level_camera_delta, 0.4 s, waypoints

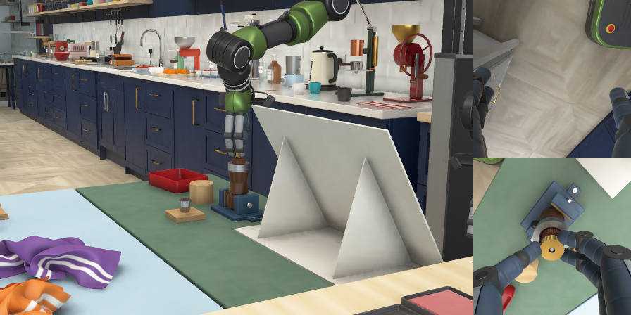R 7 255 1469, 1 100 -1, -28 -1 -96, 16, tips 0 -19 145, 12 14 146, -12 15 146. L 495 355 1227, 0 100 0, 62 0 79, 126, tips 0 75 145, 12 -74 147, -12 -74 147. Base. Camera 1204, 0 18 98, 100 0 0

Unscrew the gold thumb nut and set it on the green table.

R498499499500379502485t500521491i500488495m500487495 L500500500500500500500 B500500500
